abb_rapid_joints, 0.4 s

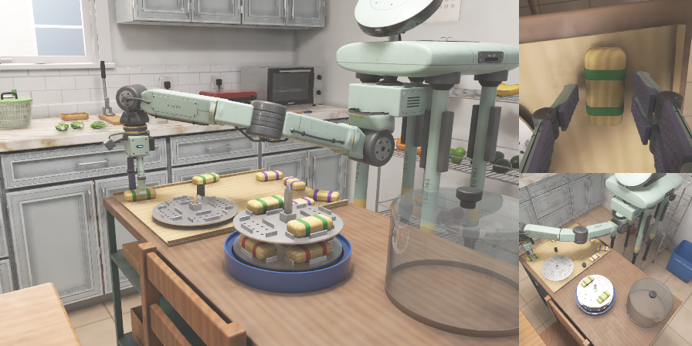R joints 0 106 96 47 74 97 -41, 838 -275 48, 0 0 -100, -12 -99 0, 54. Torso joints 586. Base. Camera 1238 951 417, -53 -81 -26, -84 55 0
MoveAbsJ [0.1,106.2,95.7,47.2,74.1,96.9,-40.8], vmax, fine, tool0;
g_MoveTo 53.6;
Set_torso [586.1];
Set_base [0.0,0.0,0.0];

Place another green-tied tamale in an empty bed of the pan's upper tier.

MoveAbsJ [-0.3,105.5,96.0,48.2,74.3,96.1,-41.2], vmax, fine, tool0;
